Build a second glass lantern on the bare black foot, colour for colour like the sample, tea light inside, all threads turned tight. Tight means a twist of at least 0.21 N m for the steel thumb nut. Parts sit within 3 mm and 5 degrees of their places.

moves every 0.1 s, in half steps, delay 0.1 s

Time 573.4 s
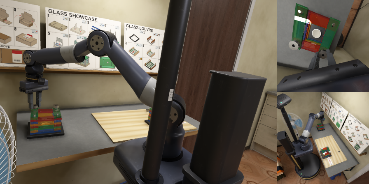C515 R387588456501600500438501421026e464502435

R500498500500610503500
R501498501500608503500
R501498501500608503500
R501498501500610503500
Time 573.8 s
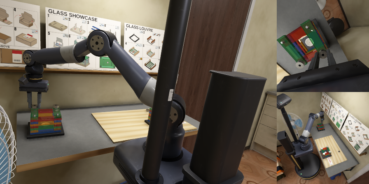C515 R387588456501600500400501492026e464502434

R501498501500610503500
R501498501500608503500
R501498501500610503500
R501498501500610503500
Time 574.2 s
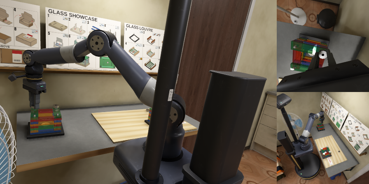C515 R387588456501600500428501569026e464502435

R501498501500608503500
R503498500500606503500
R503498500500574500500
R503498500500528500500
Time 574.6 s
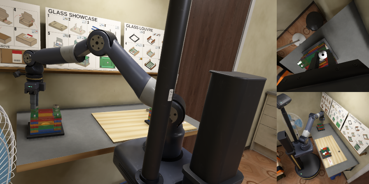C515 R387588456500600500491500600026e465502435

hold
hold
R503498500500500500510
hold
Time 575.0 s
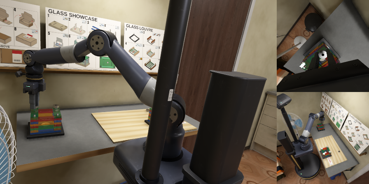C515 R387588456500600500493500600026e465502435

hold
hold
R503498500500482500500
R503498500500440500500
